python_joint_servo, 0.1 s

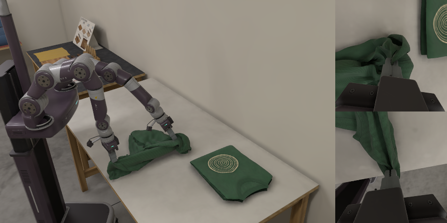R joints -1 37 30 110 -8 -3 -26, 382 -180 113, 8 1 -100, 59 -81 4, 3. L joints -14 73 19 45 -11 16 47, 672 44 88, 47 -7 -88, 32 -92 24, 5. Torso joints 828. Base. Camera 803 -1479 1137, -9 86 -50, 100 7 -6
right.servo_j([-0.024, 0.651, 0.528, 1.925, -0.148, -0.049, -0.455])
right.gripper.move(0.003)
left.servo_j([-0.252, 1.269, 0.334, 0.777, -0.199, 0.273, 0.824])
left.gripper.move(0.005)
torso.move(0.828)
base.move(0.000, 0.000, 0.000)

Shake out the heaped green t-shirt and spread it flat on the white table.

right.servo_j([-0.060, 0.669, 0.280, 2.128, -0.279, -0.038, -0.288])
right.gripper.move(0.005)
left.servo_j([-0.235, 1.131, 0.369, 0.871, -0.187, 0.275, 0.815])
left.gripper.move(0.006)
